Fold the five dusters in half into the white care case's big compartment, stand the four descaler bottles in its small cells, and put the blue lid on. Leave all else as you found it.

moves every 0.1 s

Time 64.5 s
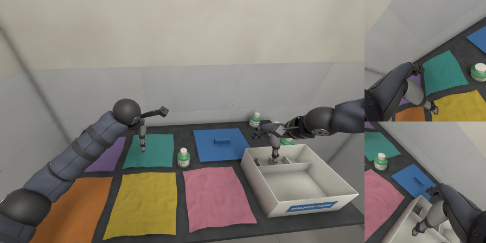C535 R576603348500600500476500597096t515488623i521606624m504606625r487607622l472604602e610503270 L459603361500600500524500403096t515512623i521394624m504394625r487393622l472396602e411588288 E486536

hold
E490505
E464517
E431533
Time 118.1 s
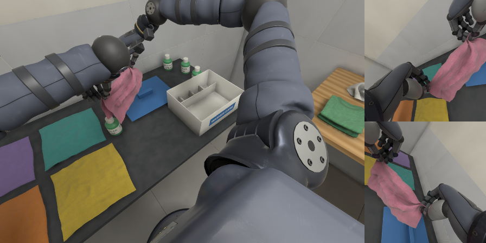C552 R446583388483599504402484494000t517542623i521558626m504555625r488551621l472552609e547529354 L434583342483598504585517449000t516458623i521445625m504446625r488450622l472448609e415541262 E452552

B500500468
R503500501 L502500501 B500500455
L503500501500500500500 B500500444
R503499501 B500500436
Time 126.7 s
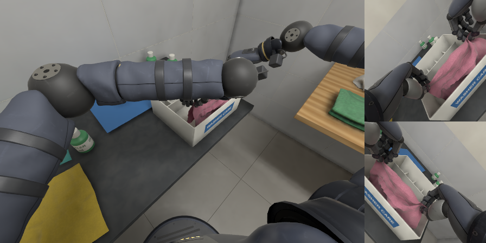C550 R545584372488599513414484549000t517541623i521558626m504555625r488551621l472552609e619532293 L510584339488598512543517411000t516458623i521445625m504446625r488450622l472448609e447542302 E485550

hold
hold
hold
hold
R500500499500499499500 L499500499499501500500
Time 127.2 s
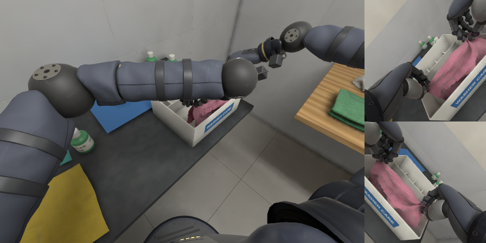C550 R545584372488599513414484549000t517541623i521558626m504555625r488551621l472552609e619532293 L510584339488598512543516411000t516458623i521445625m504446625r488450622l472448609e447542302 E485550

R500500499499498498500 L499500498498502499500e496493499
R500500499499497497500 L500501498497503499500e496491499
R500501500499496496500 L500501498496503499500e496492499
R500502500499495494500 L499502498494504499500e493493499
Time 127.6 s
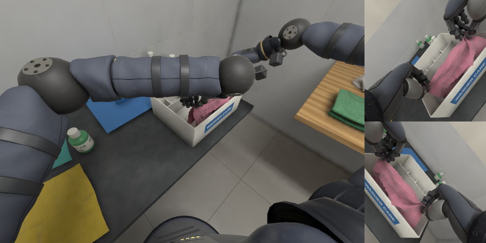C550 R545584371493599511411489544000t517541623i521558626m504555625r488551621l472552609e618531294 L511584339490599508540511409000t516458623i521445625m504446625r488450622l472448609e445539302 E485550

R500504499498495493500 L499503498493505499500
R500505500498494493500 L499505498493506498500e494497500
R499507500499494494500 L499507498494506498500i499508497e491495499
R499511501500494495500 L497511500495505500500
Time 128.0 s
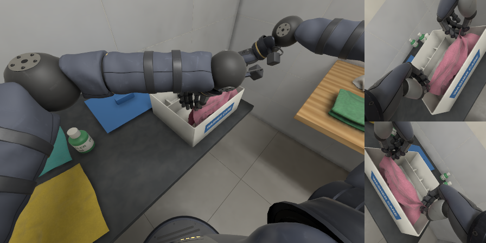C550 R545587371501600508407498537000t517542623i521558626m504555625r488551621l472552609e615529298 L510587338492600499532502405000t516458623i521444625m504446624r488450622l472448609e443537302 E485550

R498515503500495497500 L496514502496504501500
R496516506501497498500 L495516505498503501500
R493516508501498499500 L493516507
R492515509 L491515507500502500500
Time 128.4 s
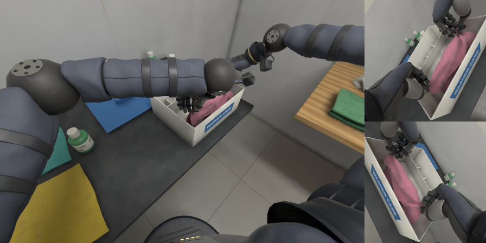C550 R543592373504600509405500532000t517542623i521558626m504555625r488551621l472552609e612529301 L509592340491600497529500404000t516458623i521444625m504446624r488450622l472448609e440540302 E485550

R492514509501499500500e490498511 L490514508e491513501
R491513510e488495511 L490514509500501501500e492513501
R491513511e487497512 L489513510
R490512512 L489512510
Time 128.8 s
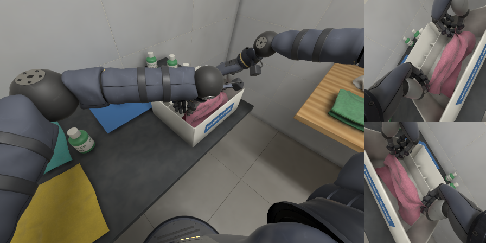C550 R539599377504600509405500531000t517542623i521558626m504555625r488551621l472552609e607528306 L504599344490599497527500404000t516458623i521444625m504446624r488450622l472448609e437545302 E485550

R490511512 L488511511
R489509512 L488510511
R489508513 L487509512
R489507513 L487508512e490510499
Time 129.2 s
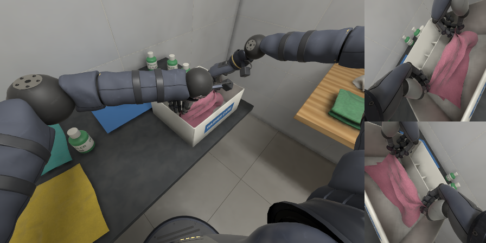C550 R534603382504600509405500531000t517542623i521558626m504555625r488551621l472552609e601530312 L499603349490599497527500404000t516458623i521444625m504446624r488450622l472448609e434547302 E485550

R489507513 L487507512e491517500
R490505512 L488505511
R491503510 L490504509
R494502507 L492503506
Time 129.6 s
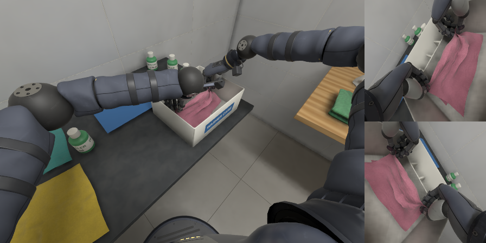C550 R530605387504600509405500531000t517542623i521558626m504555625r488551621l472552609e596531316 L495605353490599497527500404000t516458623i521444625m504446624r488450622l472448609e431552302 E485550

R496501506 L494502504
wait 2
L499500500
hold
Lt501491497
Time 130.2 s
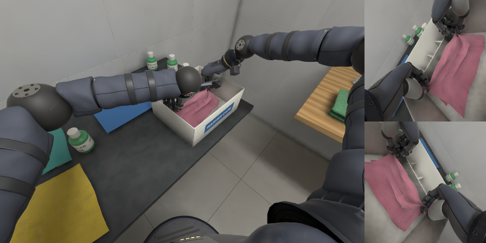C550 R529605388503599510405500531000t517542623i521558626m504555625r488551621l472552609e594532317 L494605355490599497527500404000t516458623i521444625m504446624r488450622l472448609e430552302 E485550

R502498500t499506498i499493498m500499499r500502501l500502500 L500498499t500495498i500506498m500500499r500498500l500498500
R503496500t498498500i500499499m500503500r500507501l500506500 L500496498t500503500i500500499m500496500r500493500l500494500
R503496500t498485501i500509499m500513500r500517501l500516500 Lt499516502i500488500m500487501r500487500l500486500
Rt498483501i500511499m500513500r500515500l500512500 L500499499t499518502i500487500m500485501r500483501l500485500
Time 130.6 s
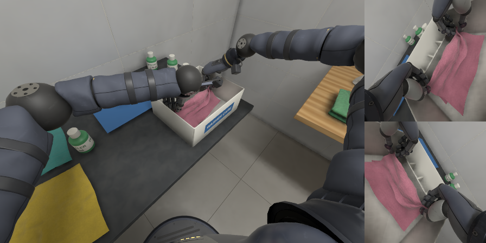C550 R530604388503599510405500531012t515535624i521562625m504562625r488562622l472563610e595531317 L494604354490599497527500404012t515466624i521439625m504439625r488441622l472438609e430552302 E485550

Rt499485501 Li500488500m500490500r500488500
Rt500494501i500504501m500503501r500504499l500506500 Lt500506500i500496500m500496500l500493500
Rt500499500 Lt500501500l500497500
Rr500501500
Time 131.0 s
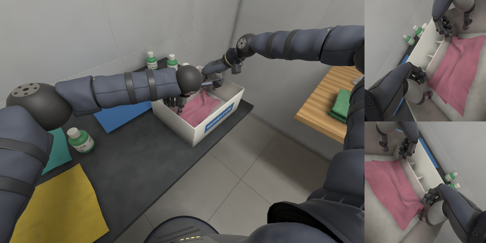C550 R530604388503599510405500532028t515525624i521568626m504568626r488569621l472571610e595531317 L494604354490599497527500404029t515475625i521431625m504432625r488431622l472429609e430552302 E485550

hold
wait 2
R500495499 L500494500
R500488499501500500500t500499500i500501499m500501499r500501500 L500487500m500499500r500499500l500499500
R500480499 L501479499
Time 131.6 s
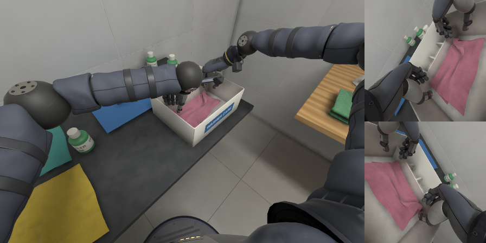C550 R530602388503599510405500531028t515525624i521568626m504568625r488569622l472571610e595530316 L495601354490599497527500404029t515475625i521431625m504431625r488431622l472429609e430551301 E485550

R501475498t500497500i500503500m500503500r500503500l501503500 L501475498t500503500i500497500m500497500r500497500l500497500
R502472497500501501500 L503472497
R504473496499502502500t500495500i500504500m500505500r500504500l500505500 L504473495500499500500t500504500i500496500m500497500r500497500l500497500e503482499
R507474494499503503500t500494500i500506500m500506500r500506500l500506500 L506473493502497500500t500506500i500494500m500494500r500494500l500494500e504476498
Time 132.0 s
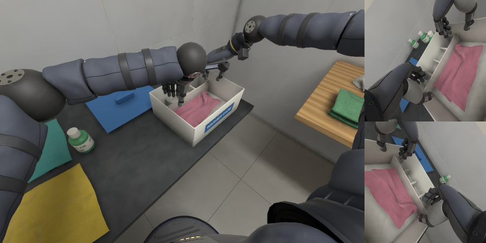C550 R531589386502599510406498533036t515521624i521572625m504573625r487573622l473575610e598526313 L496589353490599498528501404035t515478625i521428625m504428625r488428622l472426609e431544301 E485550

R509476492499504503500t500496500i500503500m500503500r500503500l500503500 L507476491503496499500t500503500i500497500m500497500r500496500l500496500e506475498
R509480493499504503500t500494500i500506500m500505500r500506500l500506500 L506481491503496499500t500506500i500494500m500494500r500493500l500493500e505481498
R506486494499503502500m500504500 L504487492503497499500l500496500
R503493497 L502493496
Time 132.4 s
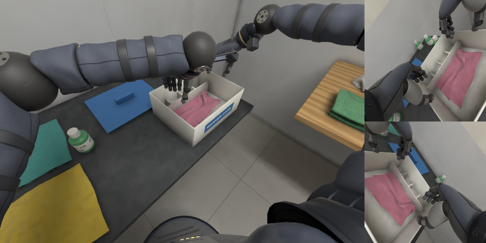C550 R534582384498600509408495538048t514515624i521579625m504579625r487579622l472581610e602523309 L498582349492600502533505406048t515484625i521422625m504422625r488421622l472419609e433537301 E485550

L500497499500499500500r500499500
hold
hold
R503496499500500501500 L501501500500500499500t501498500r500502500l500501500
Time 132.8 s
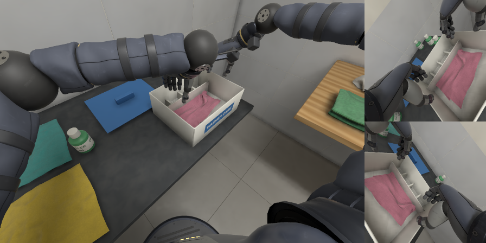C550 R534582383499600509408495538050t514515624i521579625m504579625r487580622l472582610e602523308 L498581349491600502534504406049t515485625i521421625m504421625r488420622l472419609e433536301 E485550

R505492499499500502500t501501500i500499500m500499500r500499500l500499500 L503503500499499498500t500495500i500504500m500504500r500504500l500503500
R509487497498501502500 L504505501499499497500i500505500m500505500r500505500l500504500
R512483496497502502500i499500500m501500500r500498500l500498500 L505506501499499496500t500495500i500505500m500505500r500505500l500504500
R516479493497502503500t500505500i500498500m500499500 L507509502499499495500t500495500i500505500m500505500r500505500l500504500
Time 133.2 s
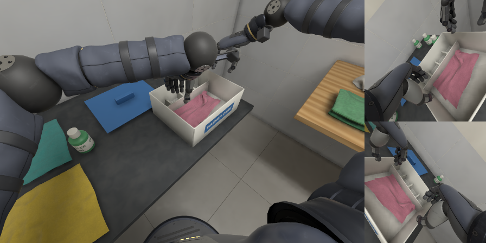C550 R539576382495600506409493540048t515516624i521579625m504579625r487579622l472580610e605523306 L500584350496600500535501406039t515480625i521426625m504426625r488426622l472423609e433538301 E485550

R518477490498502503500t500502500m500498500r500498500 L509511503498498494500i500505500m500505500r500505500l500508500
R520477487499503503500t500504500i500498500m500499500l500499500 L510513505498498495500t500496500i500505500m500505500r500505500l500504500
R520478485499504503500t499500500i500498500m500498500r500498500l500498500 L510514507498498497500t500495500i500505500m500505500r500505500l500505500
R520480483500504503500t500504500i500498500m500499500r500499500 L511515509498499498500t500495500i500505500m500505500r500505500l500505500
